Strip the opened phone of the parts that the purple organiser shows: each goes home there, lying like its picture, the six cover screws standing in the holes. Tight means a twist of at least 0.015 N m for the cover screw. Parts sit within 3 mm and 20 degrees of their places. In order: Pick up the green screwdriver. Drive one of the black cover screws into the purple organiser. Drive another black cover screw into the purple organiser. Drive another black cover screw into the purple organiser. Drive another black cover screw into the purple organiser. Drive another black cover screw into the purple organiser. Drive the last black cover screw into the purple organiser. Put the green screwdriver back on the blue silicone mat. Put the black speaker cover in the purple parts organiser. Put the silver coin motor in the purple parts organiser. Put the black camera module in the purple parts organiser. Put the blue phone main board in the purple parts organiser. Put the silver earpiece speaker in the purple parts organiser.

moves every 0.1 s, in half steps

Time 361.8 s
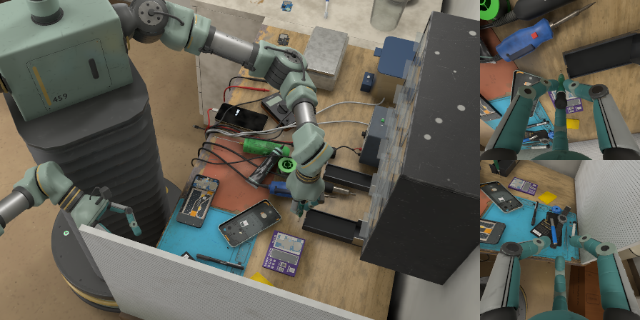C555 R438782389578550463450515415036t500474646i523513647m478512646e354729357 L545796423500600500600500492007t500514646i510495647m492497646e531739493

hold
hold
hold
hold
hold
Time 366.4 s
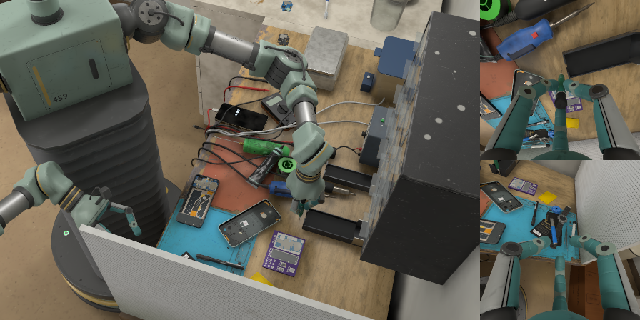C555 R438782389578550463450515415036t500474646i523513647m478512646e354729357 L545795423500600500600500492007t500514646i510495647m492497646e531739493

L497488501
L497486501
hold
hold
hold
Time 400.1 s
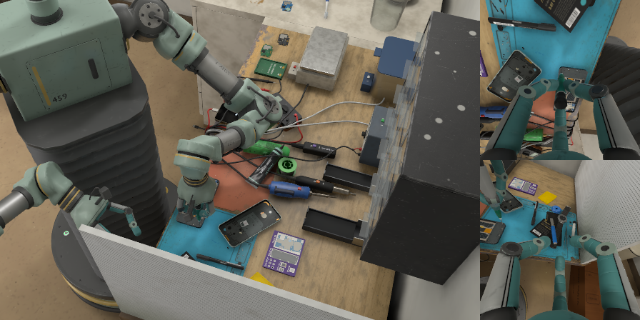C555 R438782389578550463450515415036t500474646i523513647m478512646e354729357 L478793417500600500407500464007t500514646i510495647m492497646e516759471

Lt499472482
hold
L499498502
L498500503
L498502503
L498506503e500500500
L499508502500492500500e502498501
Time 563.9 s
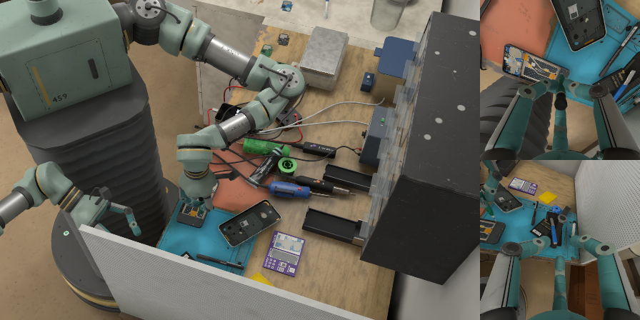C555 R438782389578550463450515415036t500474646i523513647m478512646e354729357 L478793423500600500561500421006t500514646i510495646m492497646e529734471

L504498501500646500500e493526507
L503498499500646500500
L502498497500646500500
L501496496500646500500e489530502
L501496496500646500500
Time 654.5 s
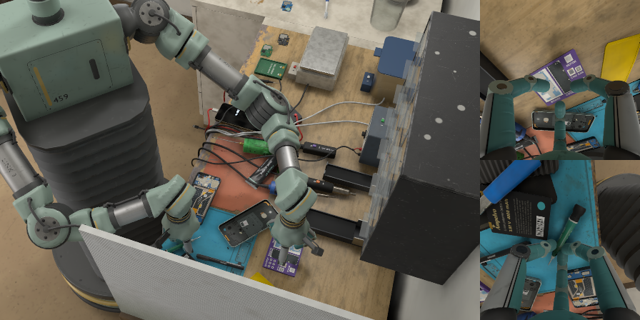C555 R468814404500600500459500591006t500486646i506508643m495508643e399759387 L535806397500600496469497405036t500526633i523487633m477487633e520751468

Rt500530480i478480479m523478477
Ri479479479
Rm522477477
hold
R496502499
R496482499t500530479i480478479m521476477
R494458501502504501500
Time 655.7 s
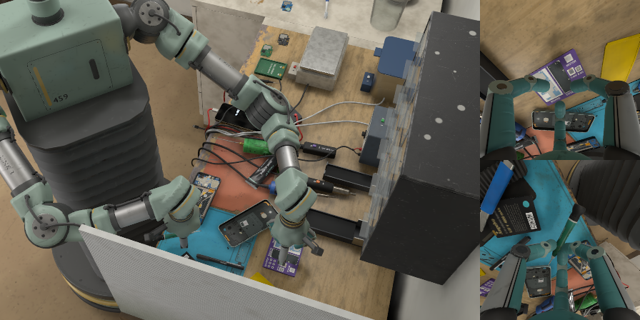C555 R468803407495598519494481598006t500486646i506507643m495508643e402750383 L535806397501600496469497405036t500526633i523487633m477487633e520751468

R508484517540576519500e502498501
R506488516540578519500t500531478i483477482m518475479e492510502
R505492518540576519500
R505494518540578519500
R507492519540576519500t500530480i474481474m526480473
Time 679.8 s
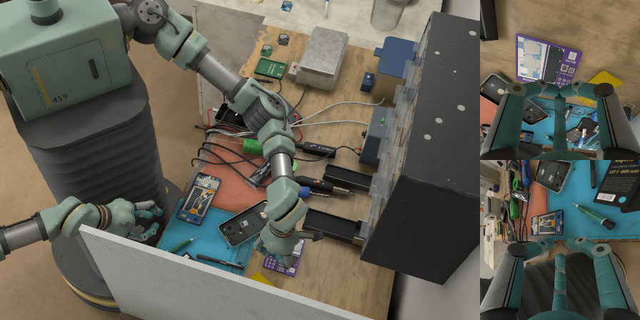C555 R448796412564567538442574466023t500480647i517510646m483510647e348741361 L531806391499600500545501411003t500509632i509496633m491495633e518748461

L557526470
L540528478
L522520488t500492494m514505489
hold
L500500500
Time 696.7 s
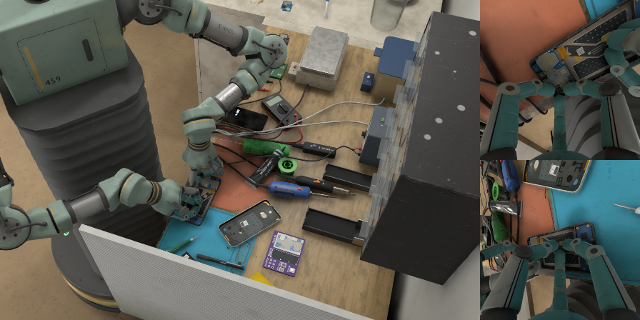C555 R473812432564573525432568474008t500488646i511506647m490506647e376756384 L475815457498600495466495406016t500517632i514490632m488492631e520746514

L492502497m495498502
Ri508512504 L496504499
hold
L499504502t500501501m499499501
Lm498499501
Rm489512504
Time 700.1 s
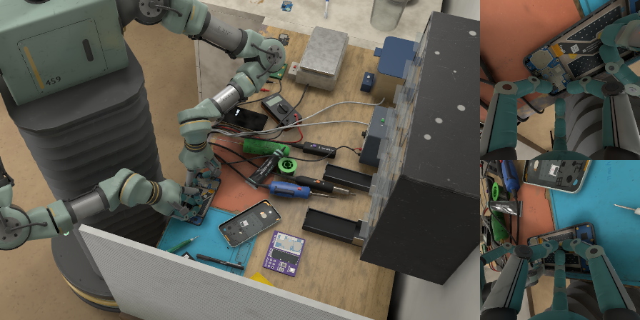C555 R473812432564573524432568474009t500488646i511506647m489506647e376756384 L474815456498600495466495406025t500520633i519489634m482490633e519748512

Ri505512504
Li495503497
hold
L494496498i495503496
hold
Ri505512503m494511504 Li495503496
L494496501
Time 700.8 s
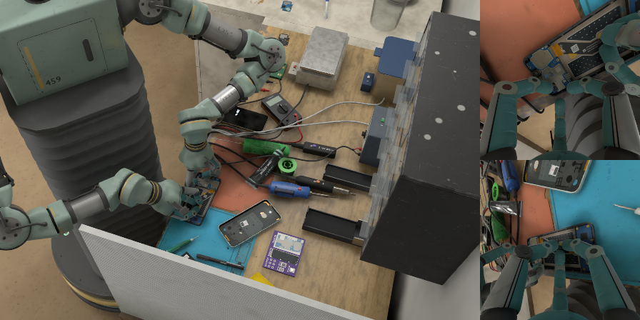C555 R473812432564573524432568474009t500488646i511506647m489506647e376756384 L474815456498600495466495406025t500520633i518490633m482490633e519747513

hold
Ri504512503 L494494501i495503497
L494496498
hold
Li501499501
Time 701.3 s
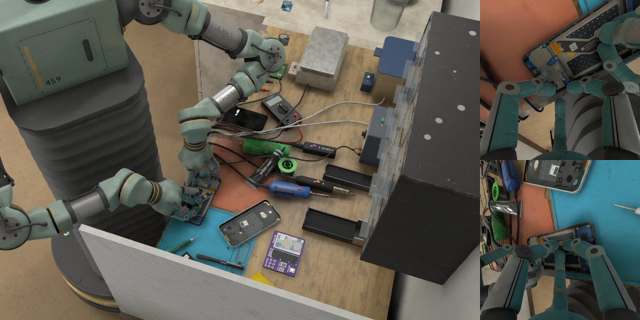C555 R473812432564573525432568474009t500488646i511506647m489506647e376756384 L473814456498600495466494406021t500520633i514492630m482490633e519747512

Li503498502
Lt500496499i499500502m504502499
L499494502t500495500m505503500
Ri503512503 L500490500t500495500i497502501
L504484501t500497498i497502498m504502497
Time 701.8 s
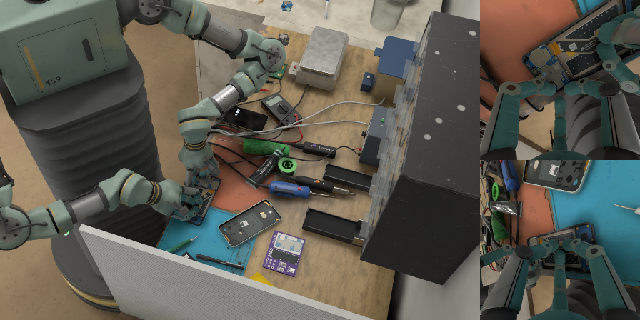C555 R473812432564573525432568474009t500488646i511506647m489506647e376756384 L473814456498600495466494406015t500516633i513492632m486492633e519747512

Rm495511503 L509482501t500490494i488507491m513507490
L513478502t500497498i496502497m505503497
L515480503t500494496i491505494m509505494
L512484500t500504504i505497505m494496505
Rm495511504
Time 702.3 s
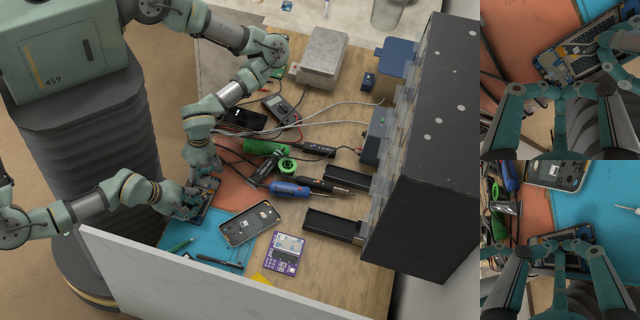C555 R473812432564573524432568474009t500488646i511506647m489506646e376756384 L476810456498600495466494406001t500510629i507496628m494497628e521744513

hold
Rm496511504 Lt500502501
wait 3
Ri502511503
hold
hold
L501508503500512500500e495504508
L501518506498522499500
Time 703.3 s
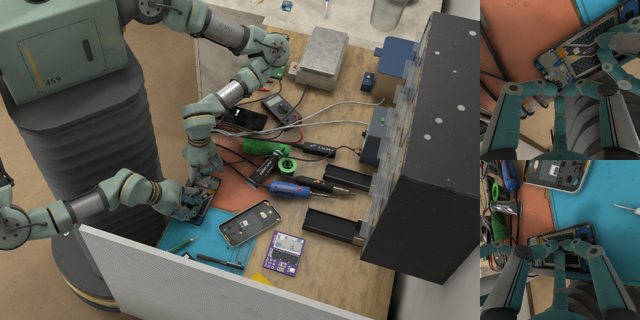C555 R473812432564573524432568474009t500488646i511506647m489506647e376756384 L476810456498600495465494406012t500514633i512493633m488493632e521744513

L501522506
Rm497511503 L498522503498512499500
L500516500
L498512499
Ri502511503 L497508501
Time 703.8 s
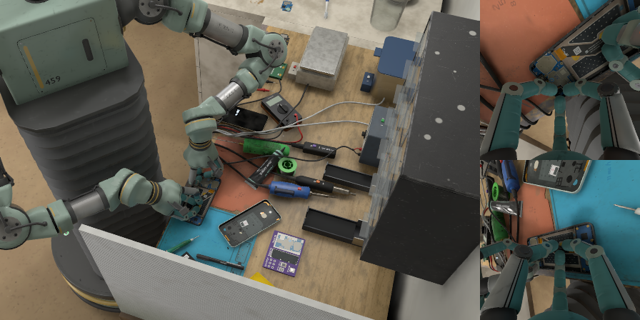C555 R473812432564573524432568474009t500488646i511506647m489506647e376756384 L476815457498600494457494410012t500514633i512493633m488493632e520745515

L497506501
L499506502
L500506500m500500501
hold
Rm497510503 Lm499500502
Li501499501m499500503
Ri501511503m498510503
Lm498499504
hold
Lt500496500i497501501m501501503
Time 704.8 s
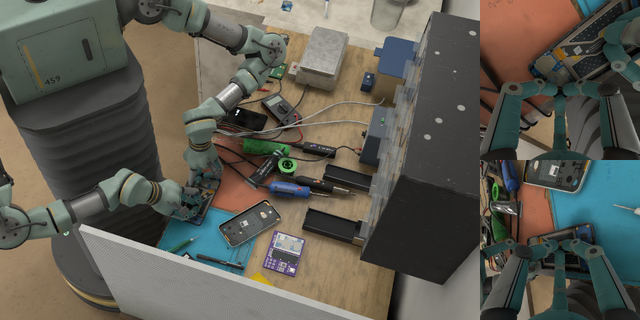C555 R473812432564573524432568474008t500488646i510506647m489506647e376756384 L476816457498600495456494410011t500514632i512494632m489494631e520746515

Lt500495500i496502500m502502502
Lt500495500i496502500m503502501
Ri502511502 Lt500495500i496502500m499499501
Lt500499498i498501498m502501499
Lt500497497i495503496m504503497
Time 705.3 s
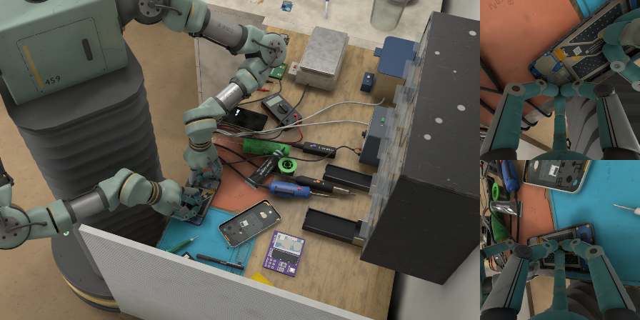C555 R473812432564573524432568474008t500488646i510506647m489506647e376756384 L476815457498600494456494410006t500510633i510494633m490494632e520745515

Ri501511502m499511502 Lt500496495i493505494m507504495
Li493504495m507504496
Lt500495497
hold
hold
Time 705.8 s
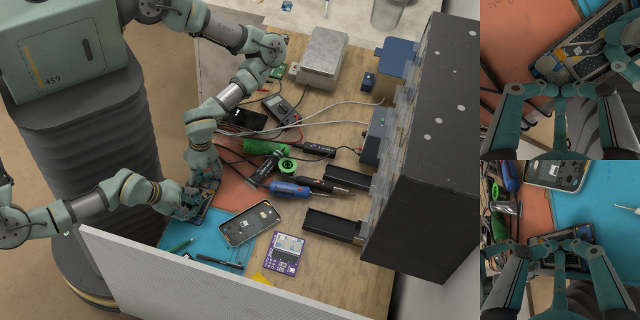C555 R473812432564573524432568474008t500488646i511506647m489506647e376756384 L476816457498600494456494410006t500511632i510495632m490495631e520746515

hold
hold
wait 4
Ri500511502
Rm500511502 L500502500
L500500500
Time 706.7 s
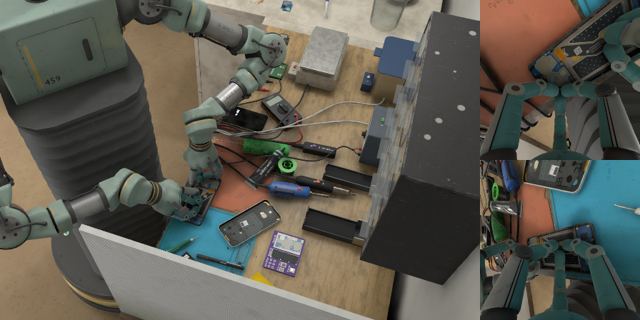C555 R473812432564573524432568474008t500488646i511506647m489506647e376756384 L476816457498600494456494410006t500511632i510495632m490495631e520746515

L500498500
hold
L499496502
L497494501
L497490501
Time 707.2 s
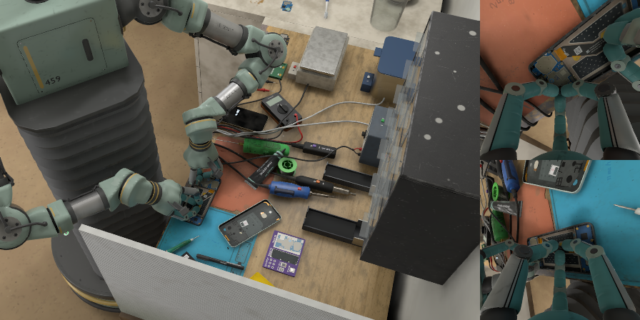C555 R473812432564573524432568474008t500488646i511506647m489506647e376756384 L476815457498600494457494410006t500511633i510495632m490495632e520745515

L498486499
L500482500
L500476500
L499470502
Rm501511503
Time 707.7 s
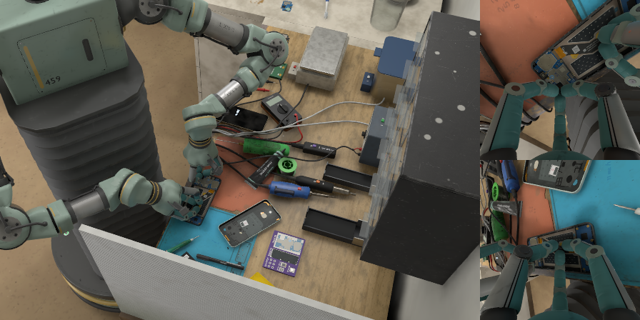C555 R473812432564573524432568474008t500488646i511506647m489506647e376756384 L476812457498600494457494410006t500510633i510495632m490495632e521744515

L499486502
Lt500495496i493503496
Ri499511502
Rm498511502
hold
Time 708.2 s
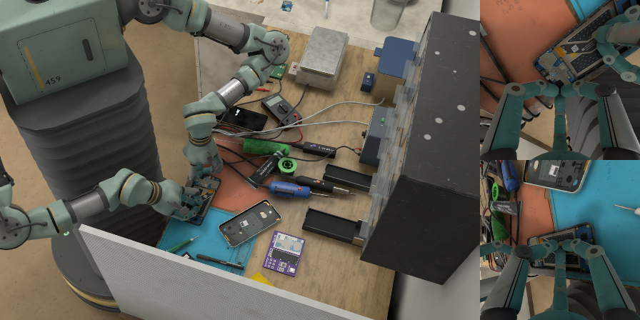C555 R473812432564573524432568474007t500488646i510506647m492506647e376756384 L476810457498600494456494410006t500510632i510494633m490494632e521743514

hold
Rm497511502
Ri501511502
hold
Ri503511503m497511503 L501496498
Rm496511503 L524490492
Ri504511503 L554480483
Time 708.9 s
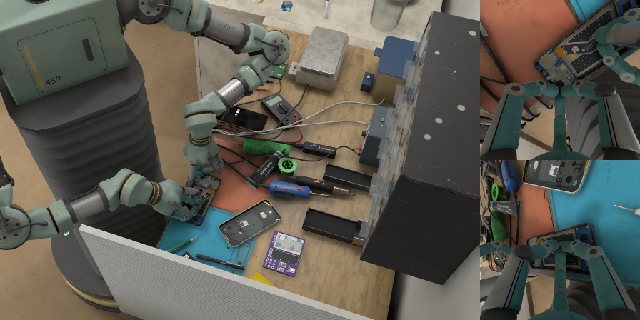C555 R474812432564573524432568474006t500488646i508506646m491506646e376756384 L477810457498600494457494410006t500510632i510494633m490494632e522743514

L581474474
Rm496511504 L591472466
Ri505511504m495511504 L592476450500498500500m508504495
L590482432500496500500
Ri505511504 L584488411500492500500
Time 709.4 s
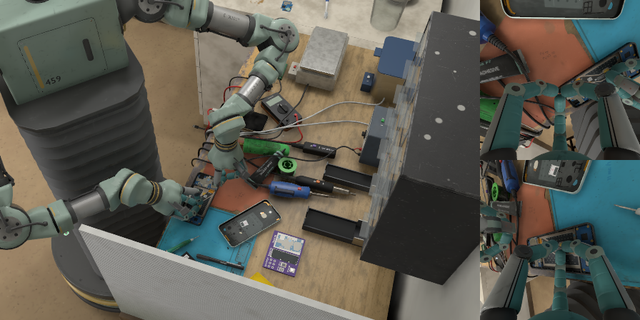C555 R474812432564573524432568474006t500488646i509506646m491506646e376756384 L496805448498600494457494410006t500510632i510494633m490494632e527734513

Ri506511504m494511504 L576494397500490500500
L573496388500490500500e497522417
L571498387500492500500e491524411
Ri507511505m493511505 L572498385498492499500
L573498388498490499500t500496498i493504495m508504494
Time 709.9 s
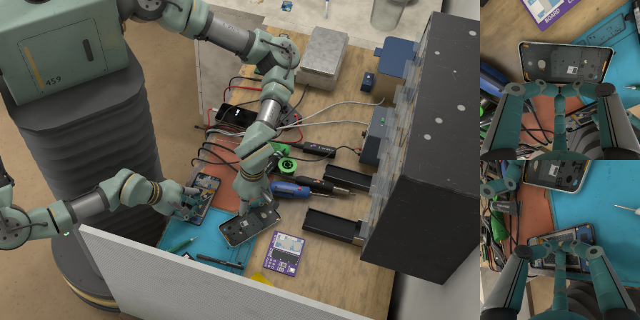C555 R474812432564573524432568474006t500488646i509506646m491506646e376756384 L512805425497600495463494407006t500510632i510494633m490494632e526737497

Ri508511505 L571498387498490499500
Rm492511505 L570498388498490499500
L568500392498492499500
Ri509511505m491511505 L564504401499492497500
L550510423499494497500
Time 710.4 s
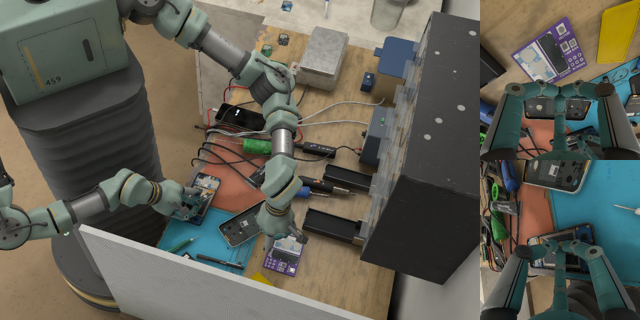C555 R474812432564573524432568474006t500488646i509506646m491506646e376756384 L526805403497600494469493405006t500510633i510494633m490494632e522738474

L530510453
Ri510511505m490511504
Rm490512505
L499498502
Ri511511505m490512505
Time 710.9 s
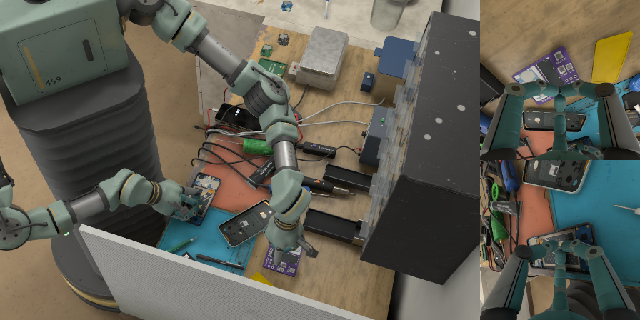C555 R474812432564573524432568474006t500488646i509506646m491506646e376756384 L531807395498600494471494404006t500510633i510494633m490495632e519738467

Rm489512505
hold
Ri512511506
Rm488512505
Ri513511506
hold
Ri513511506m488512506
L502504494499496494500
L505512484499490487500
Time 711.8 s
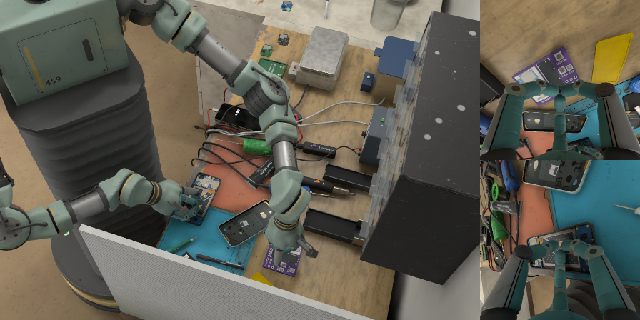C555 R473812432564573524432568474007t500488646i510506647m490506646e376756384 L531808395500600493472494404006t500510633i510494633m490495632e519738467

Ri513512506 L507520478499486483500
L508522477498484482500
L508520481498486484500
L503518488
Ri513512505 L501516496
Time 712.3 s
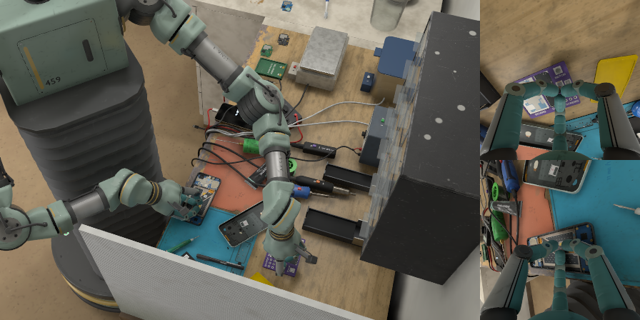C555 R473812432564573524432568474008t500488646i510506647m490506646e376756384 L533813390511599493481495402006t500510633i510494633m490495632e515740463

L500514500
L499510502
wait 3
Ri511512505
Rm488512506
hold
hold
Ri510513505
hold
L499498502
L499502502
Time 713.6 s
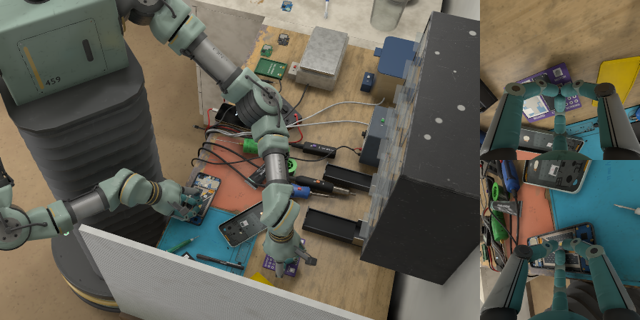C555 R473812432564573524432568474008t500488646i512506647m490506647e376756384 L533815390511599493481495402006t500510633i510494633m490495632e514741463

Ri509513504
L497504501
L498502499i493503494m509504493
hold
Ri508513504 L499500502
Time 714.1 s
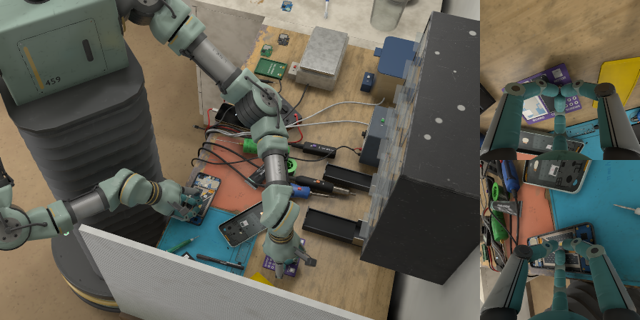C555 R473812432564573524432568474009t500488646i512506647m490506647e376756384 L533816390511599493481495402006t500510633i510494633m490495632e514742462

hold
Ri507513504
Rm488512505
hold
Ri506513504
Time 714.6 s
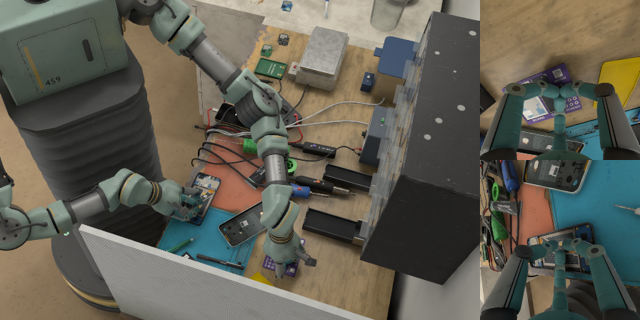C555 R473812432564573524432568474009t500488646i512506647m489506647e376756384 L533816390511599493481495402000t500508631i507496630m494496629e514742462

Lt500496497i494504496m504503497
Rm488512505 Li495503498m503503499
Lt500508502i507496503m492496504
Ri505512504 Lt500508502m492496503
hold
hold
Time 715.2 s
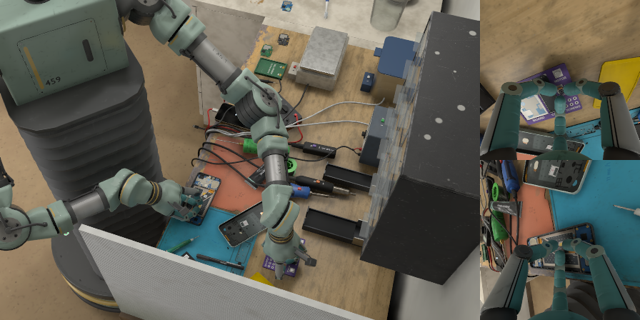C555 R473812432564573524432568474009t500488646i511506647m489506647e376756384 L533816390511599493481495402013t500515633i512493632m488493632e514742462

hold
hold
hold
Ri505512504m489512505
hold
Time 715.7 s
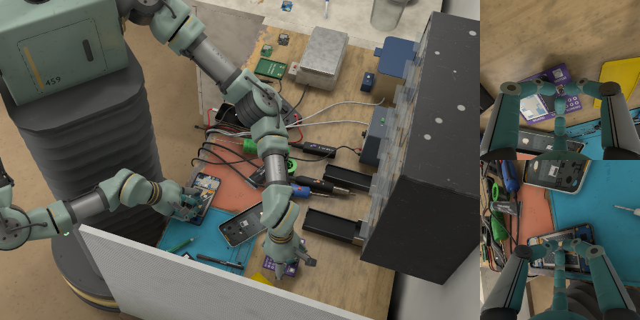C555 R473812432564573524432568474009t500488646i511506647m489506647e376756384 L533816390511599493481495402016t500516633i514492633m486492632e514742462

hold
Ri504512504m490512505
hold
L497492501
L499486502
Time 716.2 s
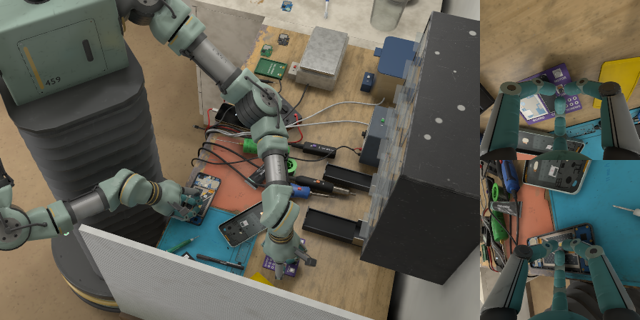C555 R473812432564573524432568474009t500488646i511506647m488506647e376756384 L533815390511599493481495402016t500516633i514492633m486492632e514742462

L500482500
Rm491512505 L500482500
L497482501
L497476501
Rm492511505 L499464502
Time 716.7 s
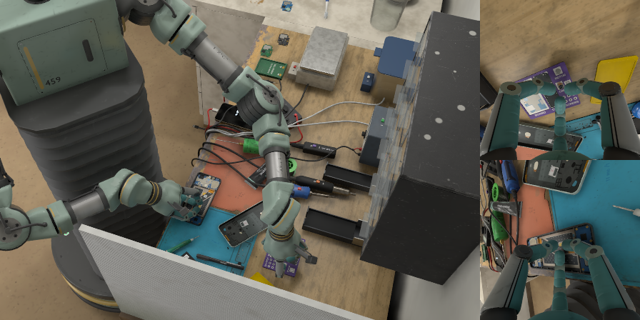C555 R473812432564573524432568474009t500488646i511506647m488506647e376756384 L533812390511599493481495402016t500516633i514492633m486492632e515740463

L499458502
L499466502
hold
Ri504513503m492512504
hold
Rm493512504
hold
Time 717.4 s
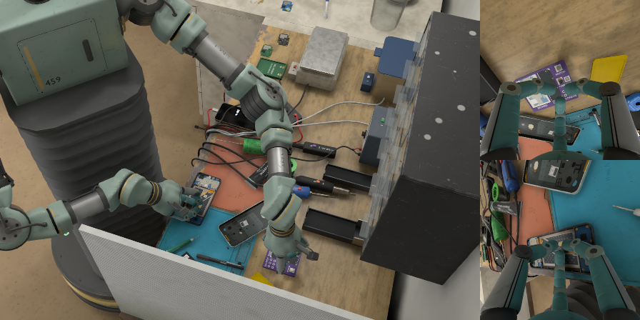C555 R473812432564573524432568474009t500488646i511506647m489506647e376756384 L533807390511599493481495402016t500516633i514492633m486492632e517738464

hold
Ri503513503
Rm493511504
hold
Rm494511504 L499500502500494500500
L500504500501470503500
Ri503512503 L500510500500446507500
L499512497501428510500
L500514500501422513500
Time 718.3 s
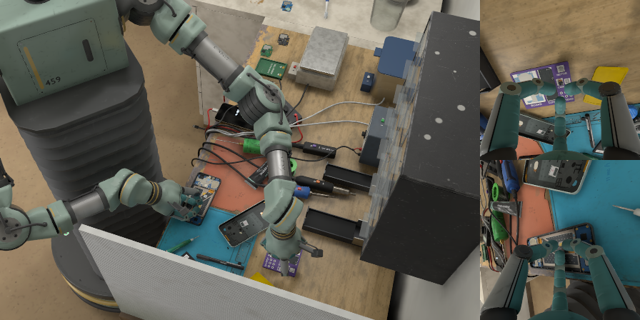C555 R473812432564573524432568474009t500488646i511506647m489506647e376756384 L534809390509599496505495400016t500516633i514492633m486492632e515739461

L500514500501420513500
Rm495511504 L500516500501420513500
Ri502512502 L500516500501424510500
L498516499501434510500
L499514502501454506500
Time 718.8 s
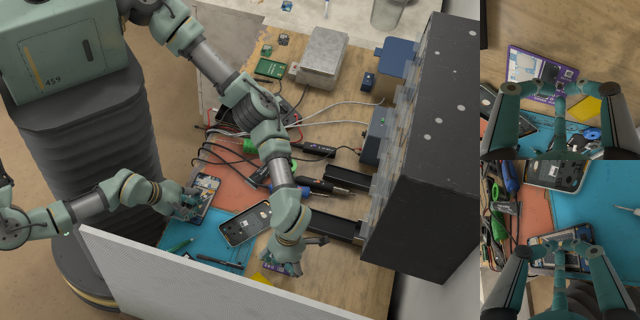C555 R473812432564573524432568474009t500488646i511506647m489506647e376756384 L534812390502600500554498416016t500516633i514492633m486492632e512739456

L499512502501474503500
L499510502
L499508502
L499504502
Ri501512502
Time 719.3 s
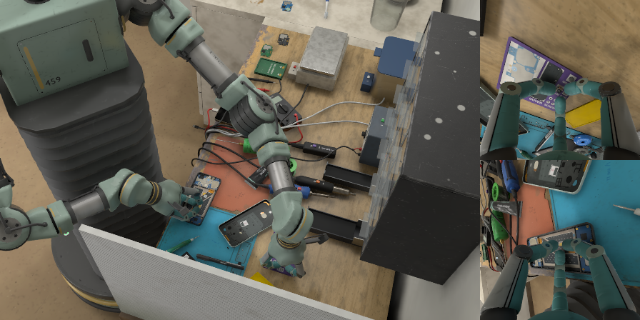C555 R473812432564573524432568474009t500488646i511506647m489506647e376756384 L534815390500600500567500426016t500516633i514492633m486492632e511739455

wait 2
Rm495511503
hold
Ri500512502
Ri500512503
Rm496511504
L496498502
L496500502
L496502502
Rm497511503
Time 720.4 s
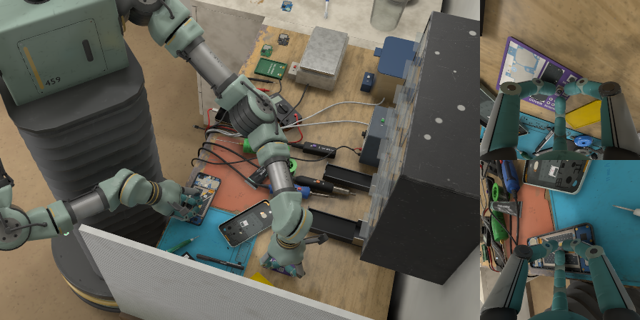C555 R473812432564573524432568474009t500488646i511506647m489506647e376756384 L534816390500600500567500426016t500516633i514492633m486492632e511740455

Ri500511502 L499502502
hold
hold
hold
hold
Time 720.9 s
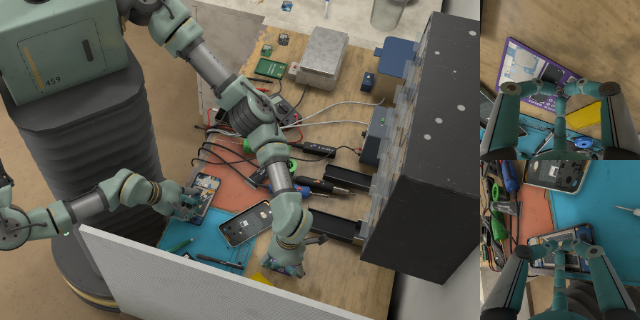C555 R473812432564573524432568474009t500488646i511506647m489506647e376756384 L534816390500600500567500426016t500516633i514492633m486492632e510740454

Rm498511503
hold
hold
hold
Lt500497500i497502500m503501500
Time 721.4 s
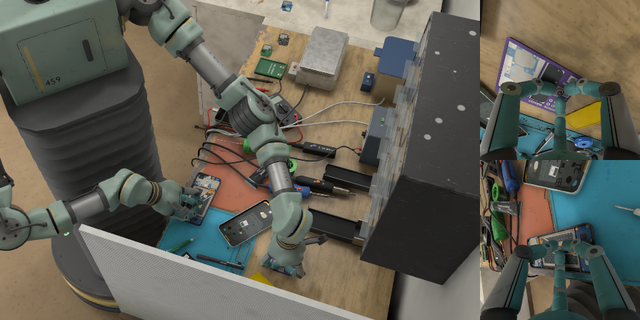C555 R473812432564573524432568474009t500488646i511506647m489506647e376756384 L534816390500600500567500426016t500516633i514492633m486492632e510740454

Lt500495500i496503500m504502500
L498496503i498501500m504502500
Lt500499499i497502498m502501499
Rm498511502 Lt500498497i495503495m504502496
Ri500510502 Lt500496497i492504495m506504495
